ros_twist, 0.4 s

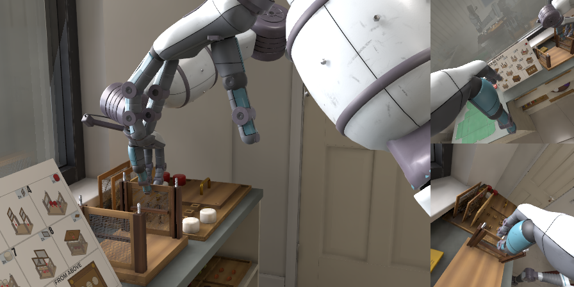R 764 37 151, -2 -6 -100, -4 -100 6, 1, tips 21 46 153, 34 67 155, 9 67 154. L 459 546 410, 0 1 -100, -100 2 0, 119, tips 21 14 152, 30 -130 154, 6 -130 154. Base. Camera 230 1171 543, 30 -93 -23, -95 -31 0

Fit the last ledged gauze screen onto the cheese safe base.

right_twist: {linear: {x: -0.001, y: 0.001, z: -0.002}, angular: {x: 0.00, y: 0.00, z: 0.00}}
right_gripper: {position: 0.010}
right_thumb: {thumb_x: -0.001, thumb_y: -0.015, thumb_z: 0.001}
right_index: {index_x: 0.001, index_y: 0.015, index_z: 0.000}
right_middle: {middle_x: 0.000, middle_y: 0.015, middle_z: 0.000}
left_twist: {linear: {x: 0.000, y: 0.000, z: 0.000}, angular: {x: 0.00, y: 0.00, z: 0.00}}
left_gripper: {position: 0.119}
left_thumb: {thumb_x: 0.000, thumb_y: 0.000, thumb_z: 0.000}
left_index: {index_x: 0.000, index_y: 0.000, index_z: 0.000}
left_middle: {middle_x: 0.000, middle_y: 0.000, middle_z: 0.000}
cmd_vel: {linear: {x: 0.000, y: 0.000}, angular: {z: 0.000}}
